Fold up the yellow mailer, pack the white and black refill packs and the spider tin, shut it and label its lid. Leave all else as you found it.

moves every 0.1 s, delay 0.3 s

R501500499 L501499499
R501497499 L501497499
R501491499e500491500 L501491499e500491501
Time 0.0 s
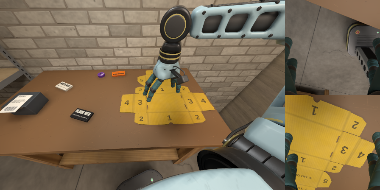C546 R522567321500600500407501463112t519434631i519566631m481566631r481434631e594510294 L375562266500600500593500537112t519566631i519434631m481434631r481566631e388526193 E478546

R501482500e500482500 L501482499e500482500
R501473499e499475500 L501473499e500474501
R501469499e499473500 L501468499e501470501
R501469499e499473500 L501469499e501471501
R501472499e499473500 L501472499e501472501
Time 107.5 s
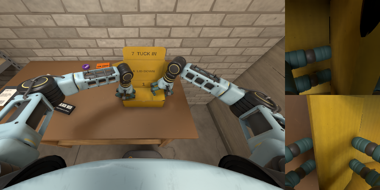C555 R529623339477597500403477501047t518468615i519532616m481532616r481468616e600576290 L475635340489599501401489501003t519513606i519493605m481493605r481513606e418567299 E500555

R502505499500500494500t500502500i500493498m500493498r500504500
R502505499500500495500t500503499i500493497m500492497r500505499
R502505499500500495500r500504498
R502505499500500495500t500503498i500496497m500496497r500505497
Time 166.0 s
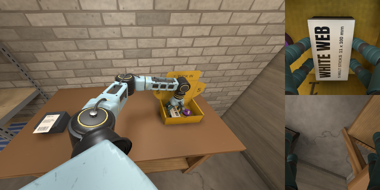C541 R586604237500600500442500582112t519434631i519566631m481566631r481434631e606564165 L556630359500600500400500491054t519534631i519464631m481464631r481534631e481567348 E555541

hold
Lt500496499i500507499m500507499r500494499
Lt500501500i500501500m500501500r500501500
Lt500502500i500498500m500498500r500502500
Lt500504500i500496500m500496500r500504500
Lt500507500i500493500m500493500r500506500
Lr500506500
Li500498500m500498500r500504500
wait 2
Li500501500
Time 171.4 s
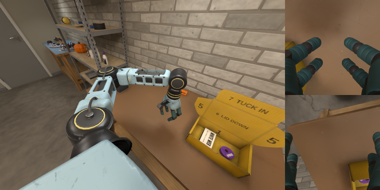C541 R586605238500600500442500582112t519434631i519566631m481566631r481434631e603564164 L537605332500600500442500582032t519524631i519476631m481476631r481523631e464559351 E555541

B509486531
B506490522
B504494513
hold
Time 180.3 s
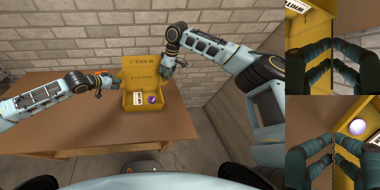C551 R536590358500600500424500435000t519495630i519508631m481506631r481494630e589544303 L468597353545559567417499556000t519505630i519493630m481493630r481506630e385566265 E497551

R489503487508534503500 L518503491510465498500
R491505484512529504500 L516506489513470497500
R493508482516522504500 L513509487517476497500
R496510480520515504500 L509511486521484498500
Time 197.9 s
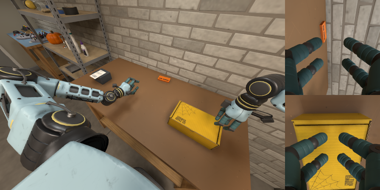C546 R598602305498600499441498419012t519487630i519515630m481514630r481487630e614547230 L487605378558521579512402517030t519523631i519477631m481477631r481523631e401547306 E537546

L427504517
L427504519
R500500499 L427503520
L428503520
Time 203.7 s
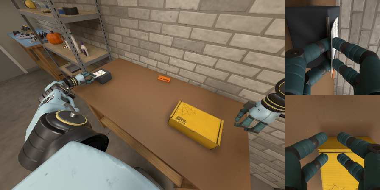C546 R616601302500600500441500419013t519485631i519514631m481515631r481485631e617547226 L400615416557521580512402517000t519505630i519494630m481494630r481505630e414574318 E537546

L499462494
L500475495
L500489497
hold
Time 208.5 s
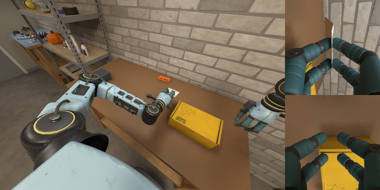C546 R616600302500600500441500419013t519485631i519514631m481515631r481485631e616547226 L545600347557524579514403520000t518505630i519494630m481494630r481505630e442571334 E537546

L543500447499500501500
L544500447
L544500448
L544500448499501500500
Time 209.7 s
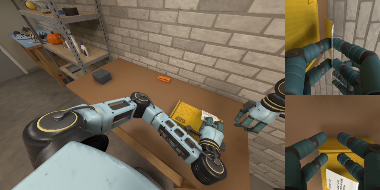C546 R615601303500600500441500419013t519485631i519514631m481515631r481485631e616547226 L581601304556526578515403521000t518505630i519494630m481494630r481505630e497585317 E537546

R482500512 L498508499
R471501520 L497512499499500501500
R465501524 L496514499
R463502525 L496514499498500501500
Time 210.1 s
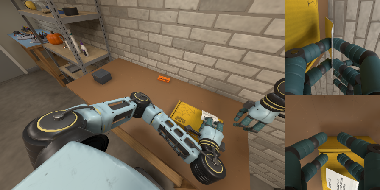C546 R614601303500600500441500419013t519485631i519514631m481515631r481485631e616547227 L581601304557526578516403521000t518505630i519494630m481494630r481505630e497585317 E537546

R464502524e484500526 L497514498497500502500
R467506521e484499524 L498511498497500502500
R471511518
R475518515
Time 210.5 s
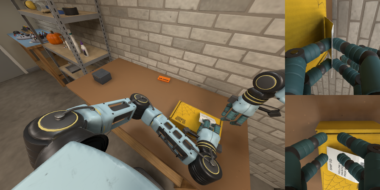C546 R603602311500600500441500419013t519485631i519514631m481515631r481485631e612548234 L580606304557528578517404522000t518505630i519494630m481494630r481505630e496587316 E537546

R479524512
R485524508 L499500499
R492520504
R496516501
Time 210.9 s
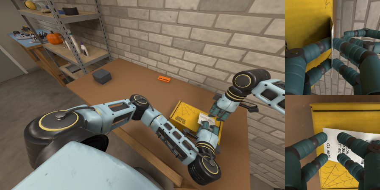C546 R594606318500600499441500419013t519485631i519514631m481515631r481485631e607549242 L580609304556530577518405524000t518505630i519494630m481494630r481505630e496588316 E537546

R498514499
R499511499
hold
Ri500501501
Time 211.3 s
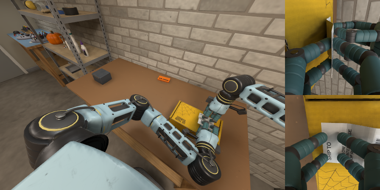C546 R591613320500600500441500419013t519485631i519514631m481515631r481485631e605552245 L580609303556530577518405524000t518505630i519494630m481494630r481505630e496588316 E537546

hold
Rm500501501
hold
Ri500502501
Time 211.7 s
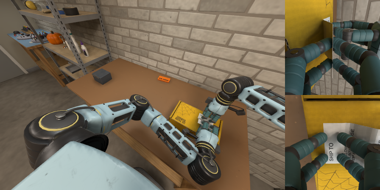C546 R591614320500600500441500419013t519485631i519514630m481515630r481485631e605553245 L580609304556530577518405524000t518505630i519494630m481495630r481505630e496588316 E537546

hold
Rm500501501r500500501 Lt500494497i500511495m500511495r500489494
Lt500501500i500501500m500501500r500500499
Rm500501502 Lt500502500i500498500m500498500r500502500
Rt499499501r500499501 Lt500504500i500496500m500496500r500504500
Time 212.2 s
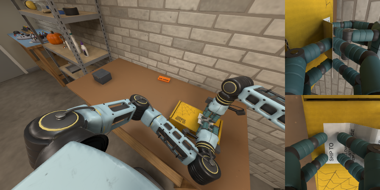C546 R591614320500600500441500419013t519485631i519514631m481515631r481485631e605553245 L580609304556530577518405524000t518505630i519494630m481495630r481505630e496588316 E537546

Lt500507500i500492500m500491500r500508500
Ri500502501 Lt500508500i500491500m500489500
Lm500490501
Rt500499500 L500500501i500497501m500492501r500503501
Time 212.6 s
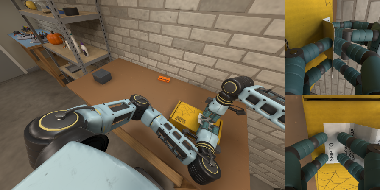C546 R591614320500600500441500419013t519485631i519515631m481515631r481485631e605553245 L580609304556530577518405524000t518508630i519492630m481493630r481508630e496588316 E537546

Lt500501501
hold
Rm500502500
hold
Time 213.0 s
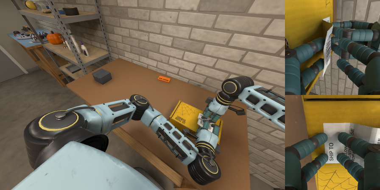C546 R591614320500600500441500419014t518485631i519516631m481515632r481485631e605553245 L580609304556530577518405524016t519516630i519484631m481482631r481515631e496588316 E537546

Ri500501500 Lm500498501
Rt500498500
Rt500498501r500498501 L498500499m500499501
L493499492
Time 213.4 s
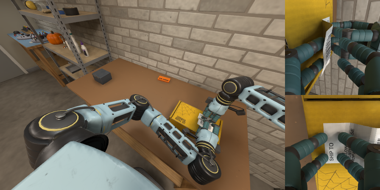C546 R591614320500600501441500419014t518485631i519516631m481515631r481485631e605553245 L580609304556531577518405525016t518516631i519484631m481482631r481516631e496588316 E537546

Ri500500501 L487498484m500500501
L482497481m500501500
R499505499i500499500 L477496484m500503500
R500499499 L469495499502500498500m500503499
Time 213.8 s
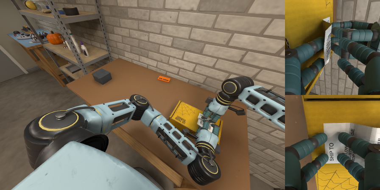C546 R591614320500600501441501420015t518485631i519516631m481515631r481486631e605553245 L579609303556531577518405525016t518516631i519484631m481481632r481516631e496588316 E537546

R499492498r500498501 L460494515505500496500
R495486493m500500499 L454493526506500495500
R489482486m500499500r500499500 L451492530507500495500e459486531
R483488478t500501500r500501500 L450491530507499495500e456485529
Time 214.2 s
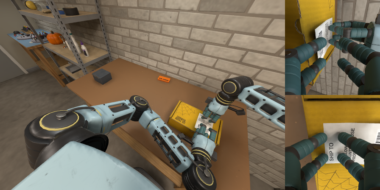C546 R591614320500600500441501419014t518485631i519516631m481516631r481485631e605553245 L572607298557530577518405524016t518516631i519484631m481482632r481516631e495589317 E537546

R481497475t500501499r500501499 L453491529507499495500e449492523
R486507481 L467494521e460499513
R493514490
R498517496e500504500
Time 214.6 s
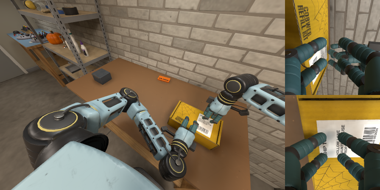C546 R588609316500600500441501419015t518484632i519515631m481515631r481484632e607551241 L556605307559521578512402517016t518516631i519484631m481484631r481516631e481585326 E537546

R500516498 L499500500
R500511498
R499505498
R500498499
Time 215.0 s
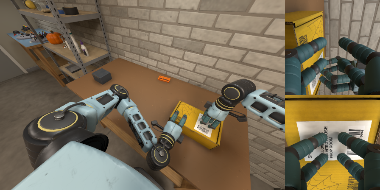C546 R585613311500600500441500419014t518485631i519515631m481515631r481485631e610552239 L548603312559516579510401513016t518516631i519484631m481484631r481516631e471585330 E537546

R499491498t500500501r500500501
R496484493
R491482487
R485488480
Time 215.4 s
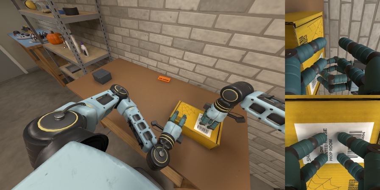C546 R585614312500600501441501419014t518484631i519515631m481515631r481485631e610552239 L548603313559516579509401513016t518516631i519484631m481484631r481516631e471585330 E537546

R483498477
R487508483
R493514491
R498517497
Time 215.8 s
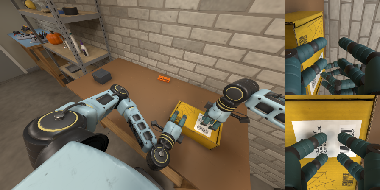C546 R583609308500600500441501419014t518485632i519515631m481515631r481485631e611550237 L548603312559516579509401513016t518516631i519484631m481484631r481516631e471585329 E537546

R499515499
R499510499
L499499499
hold
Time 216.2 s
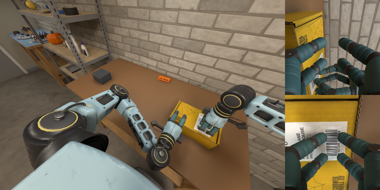C546 R580613304500600500441500419014t518485632i519515631m481515631r481485631e612552235 L548603313559516579509401513016t518516631i519484631m481484631r481516631e471585330 E537546

R499506499
hold
hold
hold
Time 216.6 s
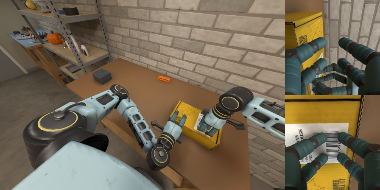C546 R580614304501600501441501419014t518485631i519515631m481515631r481485631e612552235 L548603313559516579509401513016t518516631i519484631m481484631r481516631e471585330 E537546

hold
L499500501
L499501502
hold
Rt501499500m500500499
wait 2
Rr500499501
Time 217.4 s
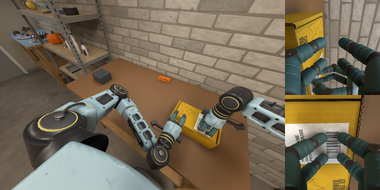C546 R580614304501600501441501419014t518485631i519515631m481515631r481485631e612552235 L548603313559516579509401513016t518516631i519484631m481484631r481516631e470585330 E537546

R499504498t500493501i500506500m500506501r500493501 L500498499501500500500t500504500i500496500m500496500r500504500
R499494498t500481500i500518499m500516500r500480500 L500491500504500497500t500514500i500486500m500486500r500515500e499503498
R500481499t500479500i500520499m500515500r500478500 L500481500508500494500e497505498
R502471498t500484500i500511500m500510500r500482500 L500475501511500491500e495507497
R504467493t500498500i500503500r500496500 L500472500512500491500e495506497
R512472482t500503500r500503500 L499479500510500493500e495505497
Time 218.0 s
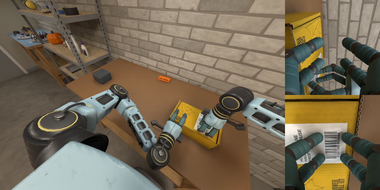C546 R580614304500600500441501419034t519474631i519525631m481524631r481476631e612552235 L548602313559513580508401510032t518525632i519477632m481476631r481524632e470585330 E537546

R521479470t500504500i500499500m500501500 Le497502499
R529486462i500499500
R533489458e516496455
R534490457t500501500e514495451
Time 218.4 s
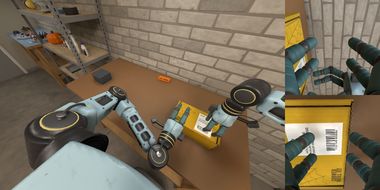C546 R583603300500600500441501419048t519467631i519532631m481530631r481467631e614548232 L548593314559498581499400498044t518530631i519470632m481470631r481531631e469587329 E537546

R534490456
R534490456
R533491457
R523494469
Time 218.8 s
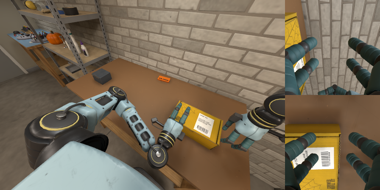C546 R594600287500600501441501419046t519469631i519531631m481530631r481469631e619546217 L548593314559497580498400497044t518530631i519470632m481470631r481531631e468587329 E537546

R512497483
R503499494499500500500
hold
hold
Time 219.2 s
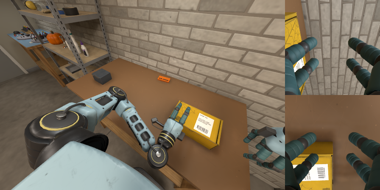C546 R604597274500600501441501419045t519469631i519531631m481530631r481469631e621547201 L548593314559496580498400497044t519530631i519470632m481470631r481531631e468587329 E537546

L499499499
hold
hold
R498499501 L499499499
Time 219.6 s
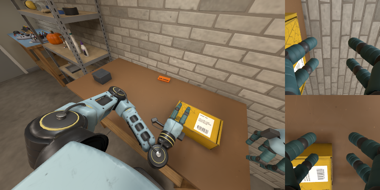C546 R604597273500600500441500419045t519469631i519531631m481530631r481469631e621547199 L548593314559497580498400497044t518530631i519470632m481470631r481531631e468587329 E537546

hold
hold
hold
hold
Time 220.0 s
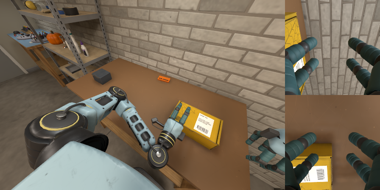C546 R604597273500600500441500419045t519469631i519531631m481530631r481469631e621547199 L548593314559497580498400497044t518530631i519470632m481470631r481531631e468587329 E537546

R502496495t500489500i500511500m500511500r500489500 L496498518498500501500t500510500i500490500m500490500r500510500e478500503
R505493492t500488500i500512500m500513500r500488500 L493497537497500502500t500513500i500487500m500487500r500512500e461492508
R508490489 L488495552496500503500m500489500
R508489489 L484495554496500503500
R509489489m500502500 L479495553495500503500
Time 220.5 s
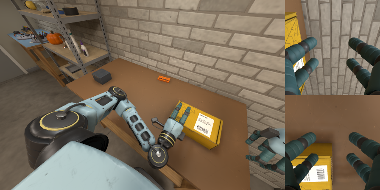C546 R604597273500600500441500419049t519467631i519533631m481532631r481467631e621547199 L548593315559497580499400498048t518532632i519468632m481468631r481533631e467588329 E537546

R509489489 L475495551495499503500
R509490489 L471495548495499503500
R509490488 L466495546496499503500
R509490488 L462495542496500504500
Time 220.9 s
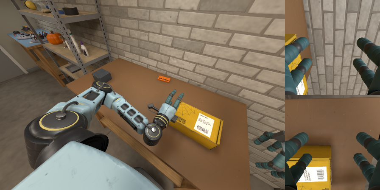C546 R608593270500600500441500419069t519458631i519542631m481543631r481458631e621547195 L544591333559504580502400503069t518543631i519458632m481458631r481542631e449580333 E537546

R508490489 L461495538496500503500
R505492492 L471496525497500502500
L484498512
hold
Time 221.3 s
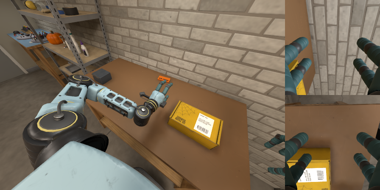C546 R611590266500600500441500419069t519457631i519543631m481543631r481457631e621547191 L533590349559510580506401508069t518543631i519457632m481457631r481542631e430570330 E537546

hold
hold
hold
hold
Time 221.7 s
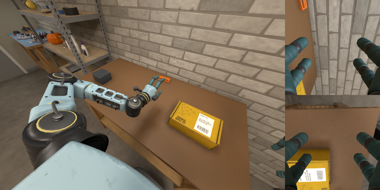C546 R613588264500600500441500419069t519457631i519543631m481543631r481457631e621546189 L526589356559513580508401511069t518543631i519457632m481457631r481543631e420565326 E537546

L499499499
hold
hold
hold
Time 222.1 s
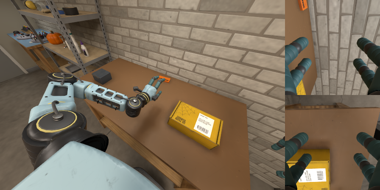C546 R613588264500600500441500419069t519457631i519543631m481543631r481457631e621546189 L526589356559513580508401511069t518543631i519457632m481457631r481543631e420565326 E537546

hold
hold
hold
hold
